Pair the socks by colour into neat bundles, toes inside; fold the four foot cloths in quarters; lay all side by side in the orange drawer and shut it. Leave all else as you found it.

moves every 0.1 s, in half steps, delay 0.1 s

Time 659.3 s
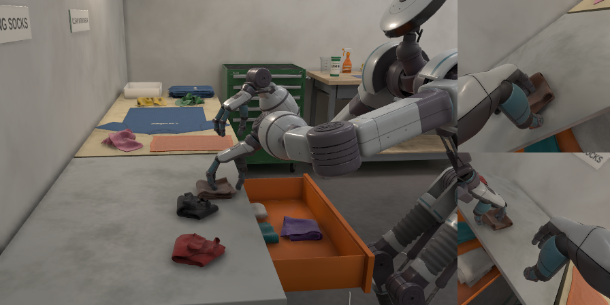C518 R505609669488599493416486447065t521515653i530601654m506601655e603643712 L501641606490599499599510512065t521485653i529399655m505399655e565575499

L532502504i501501499m501500499e501498496
L538502505500500498500e500496498
L534502504
L526502503
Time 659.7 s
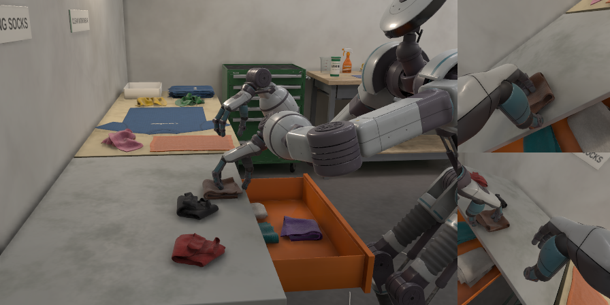C518 R505609669488599493416486447065t521515653i530601654m506601655e603643712 L508641607490600499599510512065t521485653i530399654m506399654e565575498

L522504503
L514504502500500502500
L510506501499500508500m500501500
L508510501498500516500i500501501
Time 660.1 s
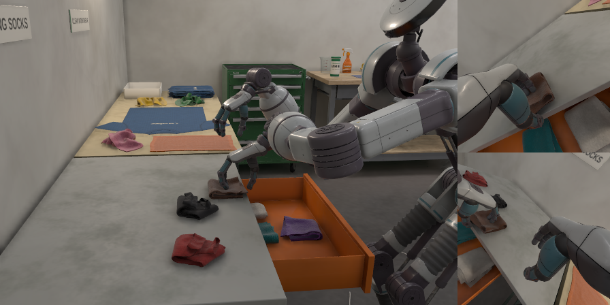C518 R505609669488599493416486447065t521515653i530601654m506601655e603643712 L511641607487599499598513512066t521485653i530399654m506398654e566577498

L508512499497500522500
L510514499497500524500i499502500m500502500e501514504
L510514501497500526500t501499501e499512510
L508512501497500526500t501497500m500501500
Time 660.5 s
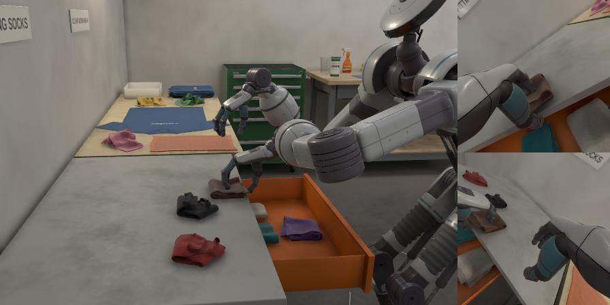C518 R505609669488599493416486447065t521515653i530601654m506601655e603643712 L512643607470595496595530512065t521485653i530400655m506399654e566579499

L508510501497500524500t501493500i500503500m500501500
L508510501497500520500t500498500m500503500
L508508503498500516500t500498500m500501500
L510506501496500514500i500501500
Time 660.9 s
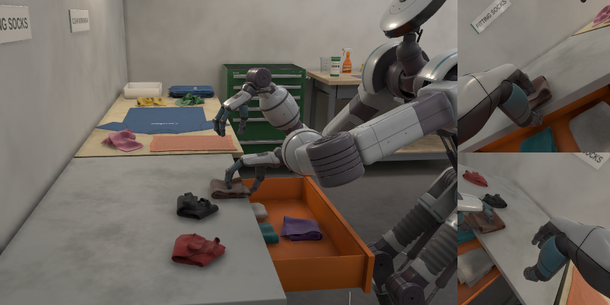C518 R505609669488599493416486447065t521515653i530601654m506601655e603643712 L514644607456590495589544511059t522480653i530401655m506400654e567583500

L510504501496500514500t500498500i500504500m500504500
L508504501498500512500t500497500i500505500e497504508
L508502501498500512500t500496500m500504500
L508502501498500512500t499496500i500505500m500505500
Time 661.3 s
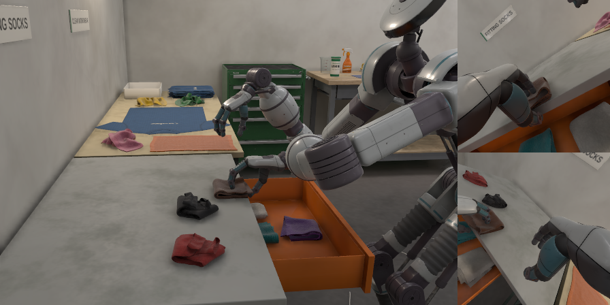C518 R505609669488599493416486447065t521515653i530601654m506601655e603643712 L515645608448585493584553511053t522478653i530405655m506403654e566585502

L510504501498500512500t499497500i500505500
L508502501498500512500t500497500i500505500m500504500
L508504501498500512500t500496500i500505500m500505500
L508504501498500514500t500496500i500505500
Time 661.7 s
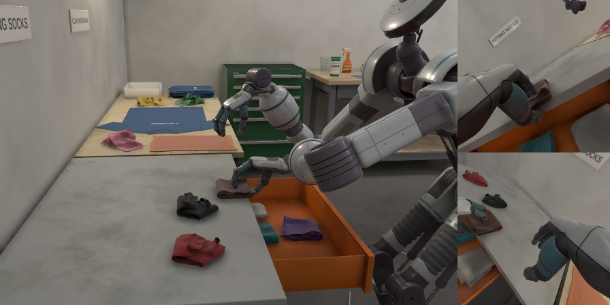C518 R505609669488599493416486447065t521515653i530601654m506601655e603643712 L517645608440580493579560510045t521474653i530409655m506408654e566587504

L510504501498500516500t500496500i500506500m500505500e496506514
L510504501498500518500t500496500m500505500
L510504501498500518500t500496500i500505500m500505500
L510504501498500518500m500505500
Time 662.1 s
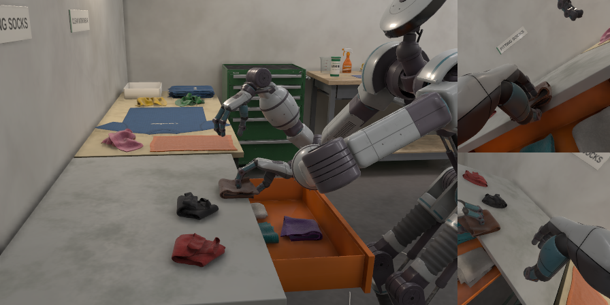C518 R505609669488599493416486447065t521515653i530601654m506601655e603643712 L518645608431572492571570509035t522469653i530414655m506413655e566589506

L510504503498500518500t500497499i500504499m500501499e507528509
L508504501498500518500t500492498i500507498m500503499e513536506
L508504501498500516500t501488497i500509498m500504499e514534502
L506502501498500512500e514530502
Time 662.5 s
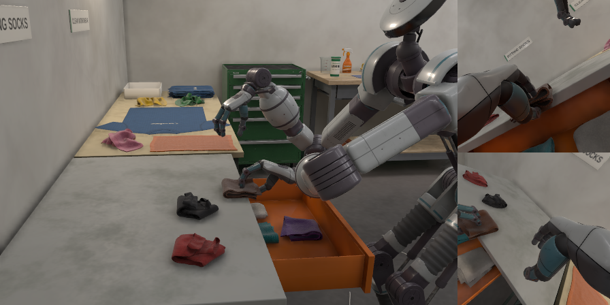C518 R505609669488599493416486447065t521515653i530601654m506601655e603643712 L520645608422562491561579508023t522461652i530420654m506417654e568595508

L506504501499500510500e514528498
L504500501499500508500i500505499m500502500e515524496
L504500501t500498500i500505499e515524494
L502496500499500504500t500497500i500505499m500502500e513520494
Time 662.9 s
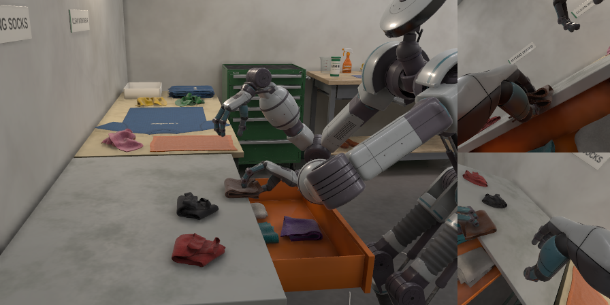C518 R505609669488599493416486447065t521515653i530601654m506601655e603643712 L521645609419558490557582507016t522457651i530423654m506419654e571601507

L504496499i500505499m500502500e513520494
L502494500500500502500t500496500i500505499m500503500e513518492
Li500505499m500503499e513518494
Lt500496499i500506499m500503499
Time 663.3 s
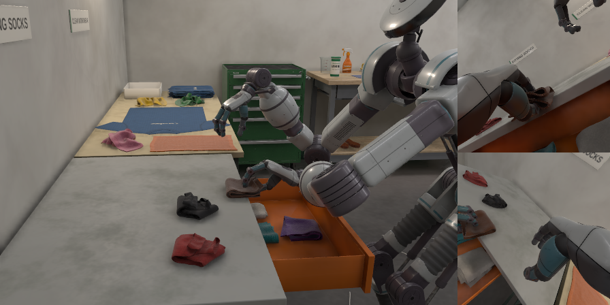C518 R505609669488599493416486447065t521515653i530601654m506601655e603643712 L521644608418557490556582507012t522455651i530425654m506421654e574605506

Lt500496499m500503499
hold
Lt500495499i500506498
Lm500502500
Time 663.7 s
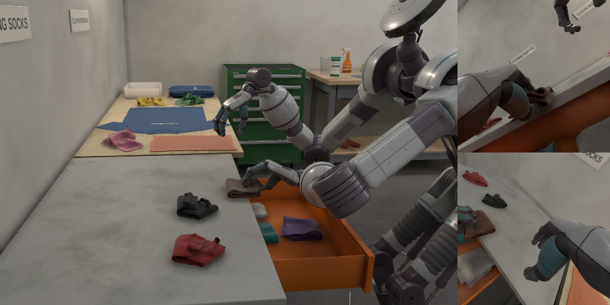C518 R505609669488599493416486447065t521515653i530601654m506601655e603643712 L521644608418556490556583507010t523455651i530425654m506423654e574605505

hold
Lm500503500
Li500507498
Lt500495498
hold
L500500500t500494498
Lt500494499
Lm500502499
hold
Li499507498m500503499
L502500500t500494498i499508498
L506492501e509510495
L512486502e515516492
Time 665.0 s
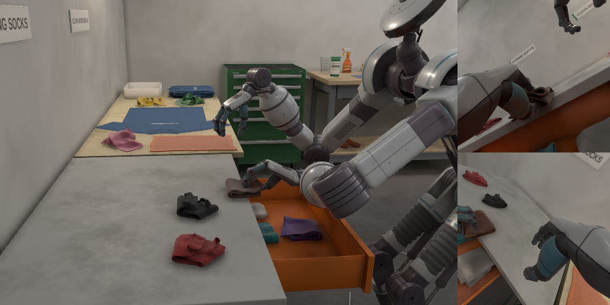C518 R505609669488599493416486447065t521515653i530601654m506601655e603643712 L522643609418556490556583507009t522454652i530426654m506424654e574606505

L518486500e515518492
L520486501t500493498e517522492
L527488495e526530485
L534488488500500500500e537536479
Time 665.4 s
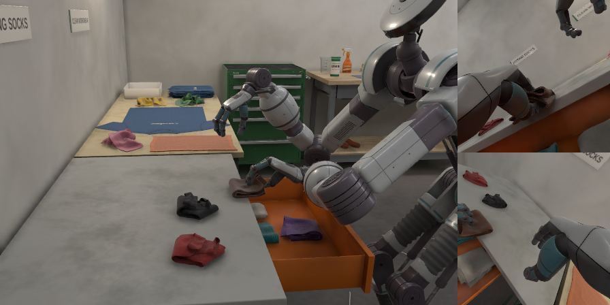C518 R505609669488599493416486447065t521515653i530601654m506601655e603643712 L525640609418557490556582507009t522455652i530426654m506425654e579611503

L539488479500500498500e546538470
L542488473500500498500e551536464
L540490469500500498500e556534461
L539492465501500496500e558532459
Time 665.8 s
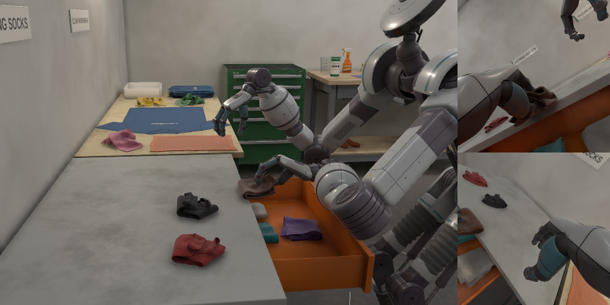C518 R505609669488599493416486447065t521515653i530601654m506601655e603643712 L534638604419558490558581507009t522455652i529426654m506425654e589618496

L533496462501500496500e560528457
L528498459500500498500e562526456
L520498456500500498500m500502499e564520456
L514500453500500498500e561512453
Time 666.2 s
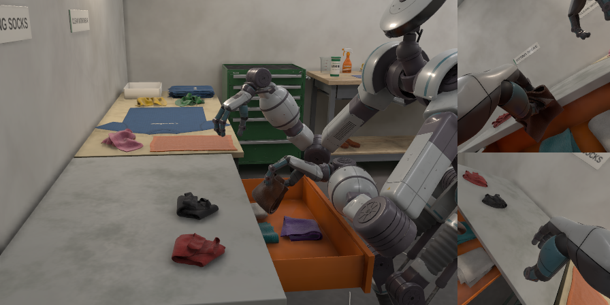C518 R505609669488599493416486447065t521515653i530601654m506601655e603643712 L541637595421560490560580507009t522455652i529426654m506425654e603624486

L511500449500500498500
L512502443500500498500
L512504437500500498500
L513506435501500496500e540464439
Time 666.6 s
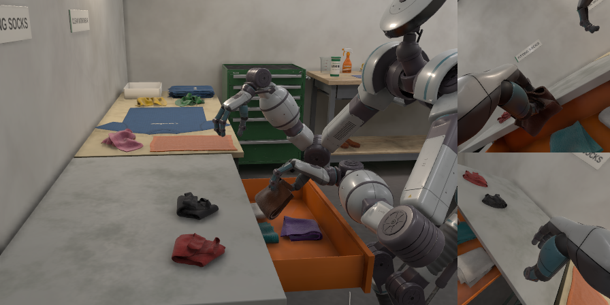C518 R505609669488599493416486447065t521515653i530601654m506601655e603643712 L544637584422562490562578508009t522455652i529426654m506425654e613621474

L513504435e538458440
L510504437500500498500e542458443
L510506439501500496500e543460447
L508506441e543460451
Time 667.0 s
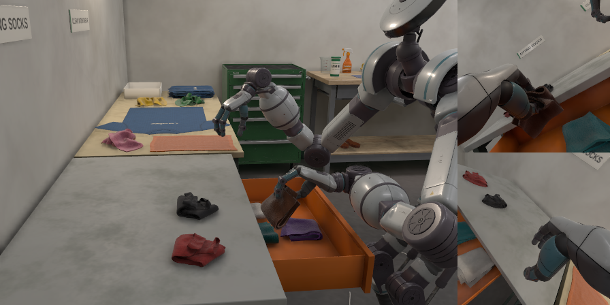C518 R505609669488599493416486447065t521515653i530601654m506601655e603643712 L546638570424564491563577508009t522455652i529427654m506425654e622612462

L507506446501498496500e538464459
L507506450e537466463
L504508456501500496500e535466466
L502512456e532468470
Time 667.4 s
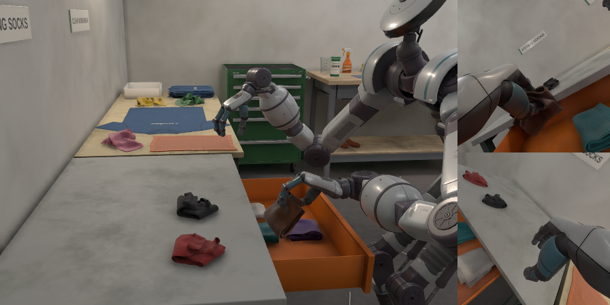C518 R505609669488599493416486447065t521515653i530601654m506601655e603643712 L548640559425566490565575508009t522455652i529427654m506425654e630604453

L502512458501500496500
L501514460
L499516464501500496500
L496518465
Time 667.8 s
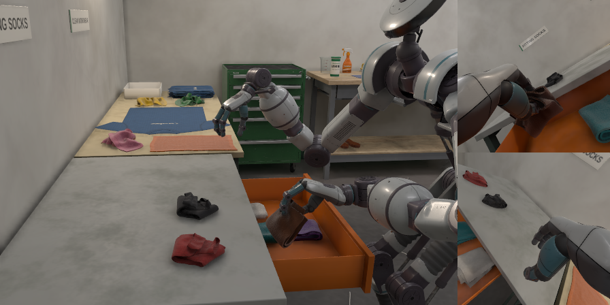C518 R505609669488599493416486447065t521515653i530601654m506601655e603643712 L548643550427568491567574508009t522455652i529427654m506425654e637598448

L496518465500500498500
L496518471500500498500
L496510481
L499502496500500498500
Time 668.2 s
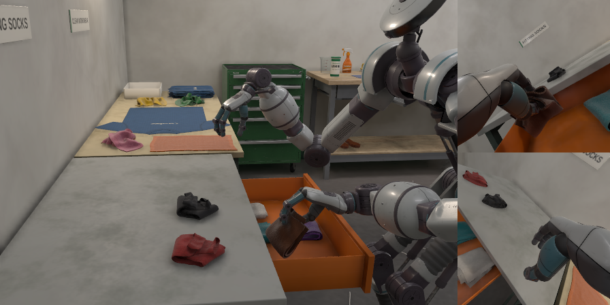C518 R505609669488599493416486447065t521515653i530601654m506601655e603643712 L547646543428569491569572509009t522455652i529427654m506425654e641595446

L500500500e494494499
Li500507498
hold
hold
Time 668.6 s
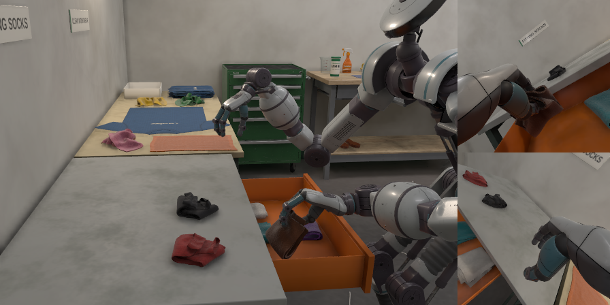C518 R505609669488599493416486447065t521515653i530601654m506601655e603643712 L547647543429570491569572509009t522455652i530427654m506425654e640594445

hold
hold
hold
hold
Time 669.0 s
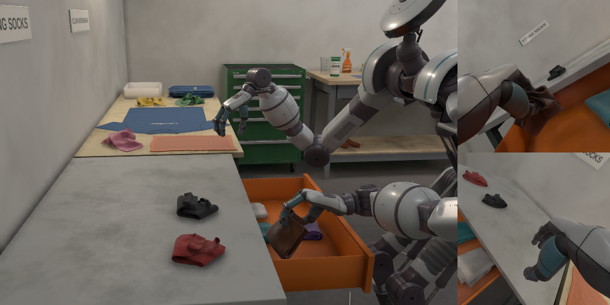C518 R505609669488599493416486447065t521515653i530601654m506601655e603643712 L547647543429570491569572509009t522455652i530427654m506425654e640594445

hold
hold
hold
hold
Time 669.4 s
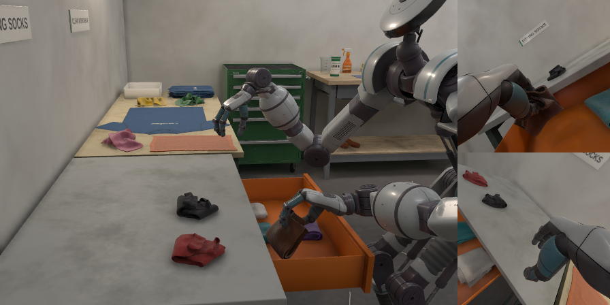C518 R505609669488599493416486447065t521515653i530601654m506601655e603643712 L547647543429570491569572509009t522455652i530427654m506425654e640594445

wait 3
L498500500i500507498
L490506501
L482514502
L478518499500500498500
L478518497
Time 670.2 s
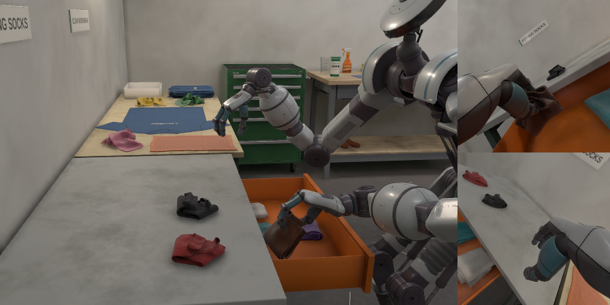C518 R505609669488599493416486447065t521515653i530601654m506601655e603643712 L545649543429570491569572509009t522455652i530427654m506425654e639596446

L478518497500500498500
L478518497501500496500
L476520499501500494500
L476522499501500494500t500492498e483500506
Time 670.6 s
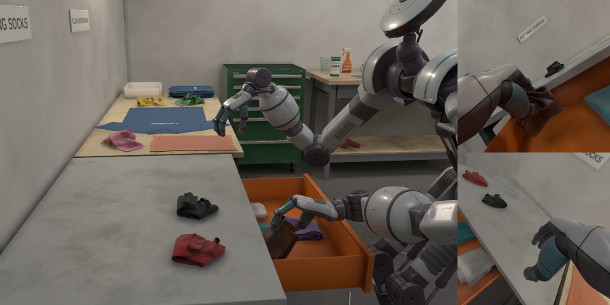C518 R505609669488599493416486447065t521515653i530601654m506601655e603643712 L540653543431572491571570509009t522455652i530427654m506425654e637597448

L478520497501500494500
L482520496501500494500
L492520499501500494500i500507498m500503500
L500518500501500494500
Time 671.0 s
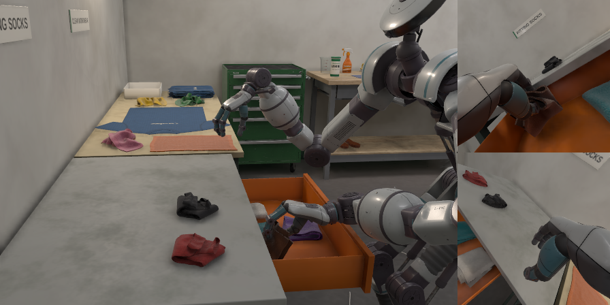C518 R505609669488599493416486447065t521515653i530601654m506601655e603643712 L535657542434575492574567510009t522455652i530427654m506425654e634597449

L512516502499500492500t500491497
L522516503499500492500i500508498
L526516503501500492500m500502499
L524514503501500492500e504496497
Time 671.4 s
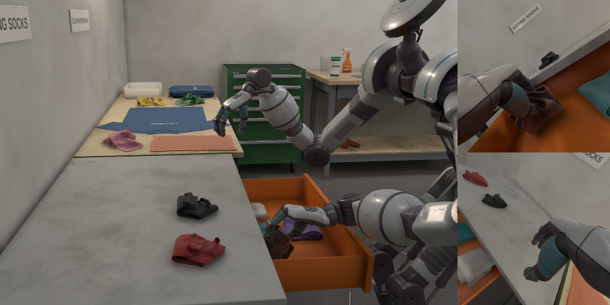C518 R505609669488599493416486447065t521515653i530601654m506601655e603643712 L539661542438578492577562510008t522456652i530428655m506427654e635598449

L524512503501500492500t500490497e503494496
L522512503501500490500m500502499
L522514503502500488500
L522514503502500488500
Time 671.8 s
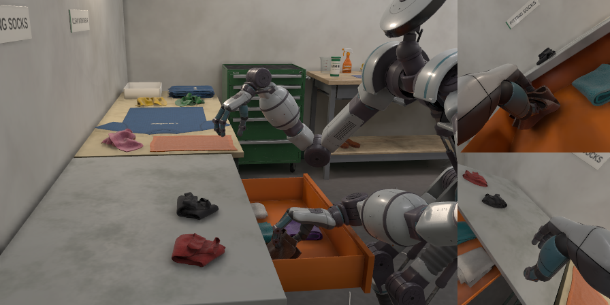C518 R505609669488599493416486447065t521515653i530601654m506601655e603643712 L544664543443582493581557510008t522456653i530428655m506427654e636597448

L522516503502500488500
L520516503502502488500
L518516502502502488500
L518518500502500488500
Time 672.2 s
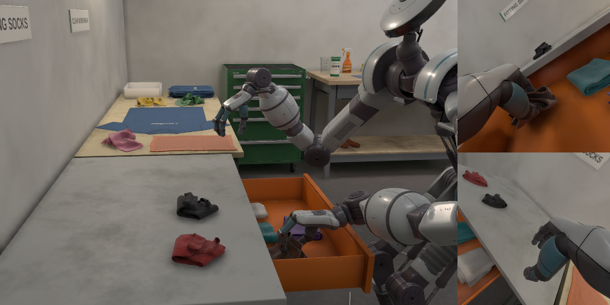C518 R505609669488599493416486447065t521515653i530601654m506601655e603643712 L549668544450587494586550510008t522456653i530429655m506427654e638597447

L518520502502500486500
L518520502502500486500
L516520502502500486500e494496499
L514520502502500488500e492496501
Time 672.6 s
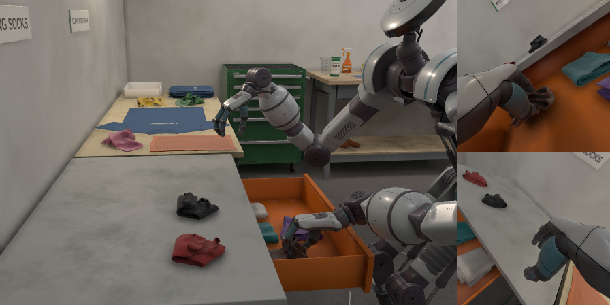C518 R505609669488599493416486447065t521515653i530601654m506601655e603643712 L553672544459591495590541511008t522457653i530429655m506427653e638596447

L508512501501500492500
hold
hold
hold
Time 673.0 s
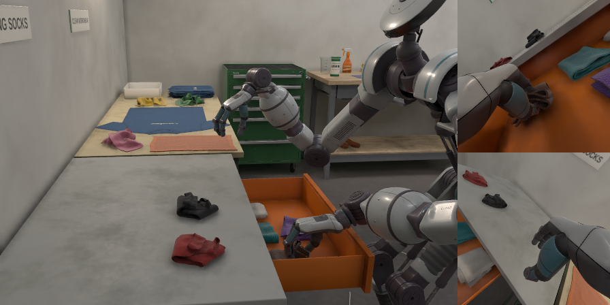C518 R505609669488599493416486447065t521515653i530601654m506601655e603643712 L555675544463593496592537511008t522457653i530429654m506427653e637596447

hold
L500502500
L500502500500500498500i499506498
L500502500t500493498i499504498m500501500
L498502500501500496500t500498500i500499500m500499501
Lt500505500i500493500m500495501
L498502500501500496500t500502500i500496500m500497501
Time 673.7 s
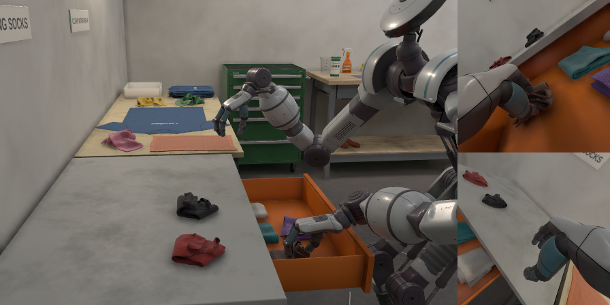C518 R505609669488599493416486447065t521515653i530601654m506601655e603643712 L554675544465593496593536512011t522458653i530427654m506427654e637596447

L500502500501500496500t499505500i500494500m500494500
L502500500501500494500i500497500m500497500
L504498501501500494500t499507500i500493500m500493500
L504498501501500494500t500502500i500496500m500496501
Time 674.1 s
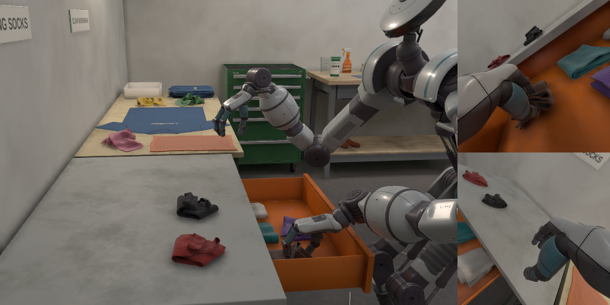C518 R505609669488599493416486447065t521515653i530601654m506601655e603643712 L555675545468595496594532512022t521463653i530421654m506421654e636595447

L506500501501500494500t500504500i500496500m500493500
L508500501501500494500t501501500i500499500m500498500
L508498501501500494500t500505500i500496500m500495500
L508498501501500494500t500502500i500499500m500499500
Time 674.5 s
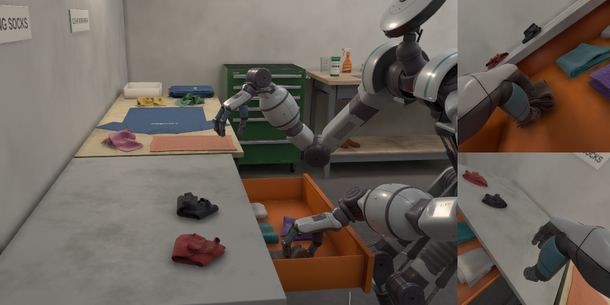C518 R505609669488599493416486447065t521515653i530601654m506601655e603643712 L556675545472596497595528512031t521467653i530416654m506415654e636594447

L510498501501500492500t500505500i500496500m500497500
L510498501501500492500t500502500i500499500m500499500
L512498500499500492500t500505500i500496500m500496500
L514498500499500492500t500502500i500499500m500499500
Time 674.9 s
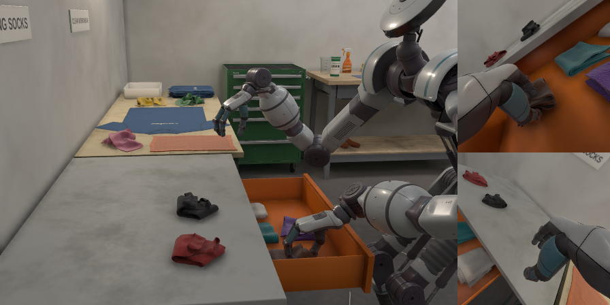C518 R505609669488599493416486447065t521515653i530601654m506601655e603643712 L559675545477597497597523512038t521471653i530413654m506412654e636593446

L514498502501500492500t500505500i500496500m500496500
L512496502501500494500t500501500i500499500m500499500
L508496501501500494500t500504500i500496500m500496500
L504494501501500494500t501501500i500499500m500499500
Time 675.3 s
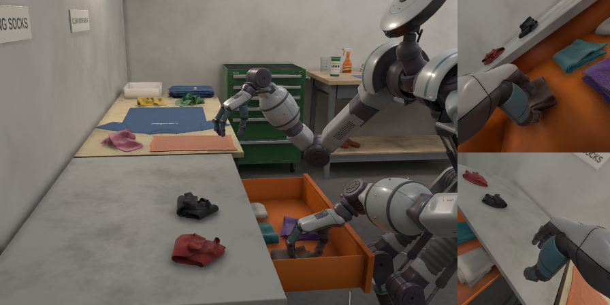C518 R505609669488599493416486447065t521515653i530601654m506601655e603643712 L562674545482598497598518512045t521475653i530410655m506409655e637592446

L500492500501500494500t501505500i500495500m500496500
L498490500501500494500t500501500i500499500m500499500
L496486501501500494500t500504500i500496500m500496500e488486498
L494482501501500494500t500501500i500499500m500499500
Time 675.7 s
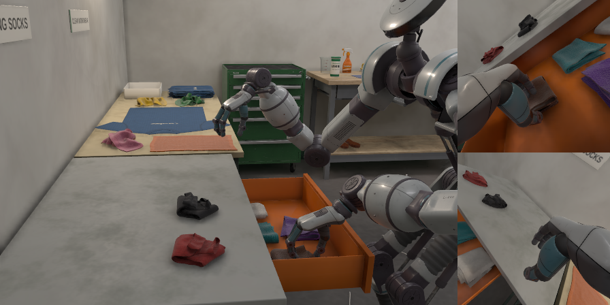C518 R505609669488599493416486447065t521515653i530601654m506601655e603643712 L562672545486599498598514512052t521478653i530406655m505406655e635590445

L490478499501500496500t500505500i500496500m500496500
L490478499501500496500t500506500i500494500m500495500
L494486499
hold
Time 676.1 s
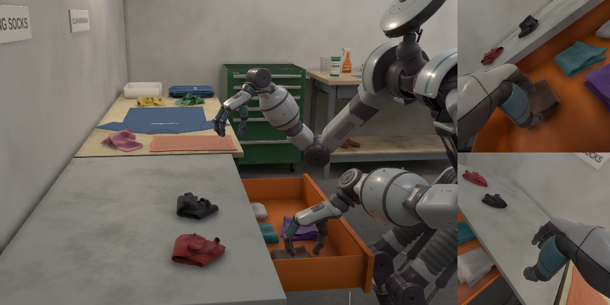C518 R505609669488599493416486447065t521515653i530601654m506601655e603643712 L560668545489599498599511512062t521483653i530401655m505401655e634588445

hold
Lt500501500
L500502500m500499500
L506510501500500498500
L512520502501500496500
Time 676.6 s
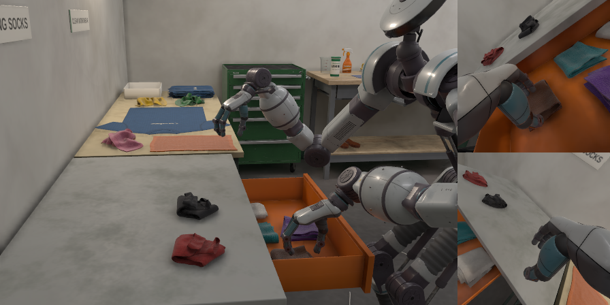C518 R505609669488599493416486447065t521515653i530601654m506601655e603643712 L561669545490599498599510512066t521485653i530399655m505399655e634588445

L512524500501500496500
L508522499
L504520501
L502518500
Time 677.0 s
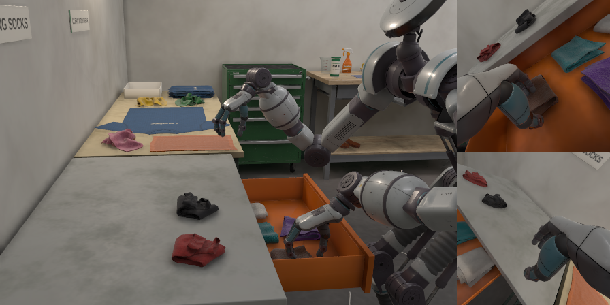C518 R505609669488599493416486447065t521515653i530601654m506601655e603643712 L563674545492600499599508512066t521485653i530399655m505399655e635590445

L500516500e496502501
L500512500
L500508500
Lm501500500
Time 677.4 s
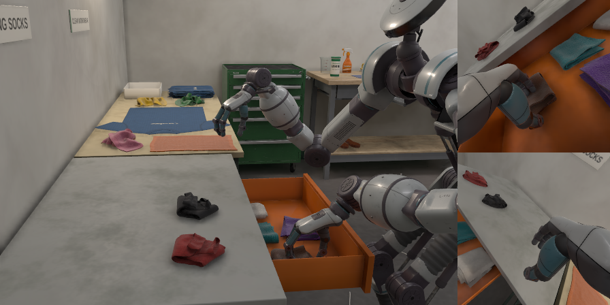C518 R505609669488599493416486447065t521515653i530601654m506601655e603643712 L563676545491600499599509512066t521485653i530399655m505398654e634590446

Li500499500
hold
L498504500
L488502498
L478502497
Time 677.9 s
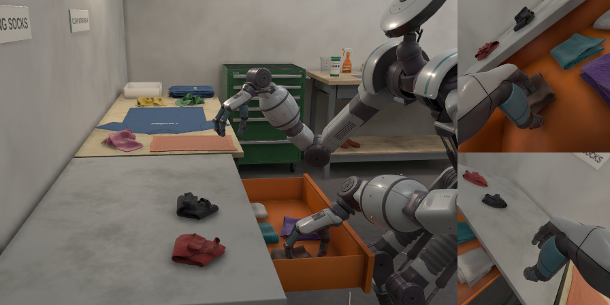C518 R505609669488599493416486447065t521515653i530601654m506601655e603643712 L562676545491600499599509512066t521485653i530399654m506399654e634591446

L472504494
L472504494
L472502496
L472502496i499499500
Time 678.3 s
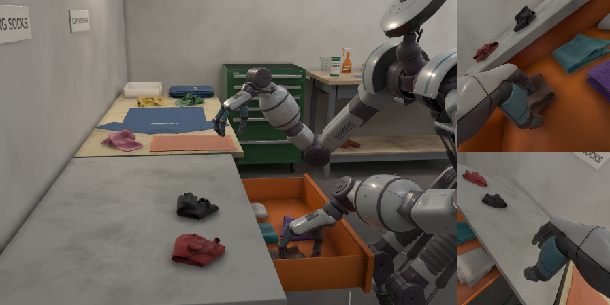C518 R505609669488599493416486447065t521515653i530601654m506601655e603643712 L556676545491600499599509512066t521485653i530399654m506399654e632591447

L472504496m499499501e483494504
L472504496
L472502496m500498501
L472504494
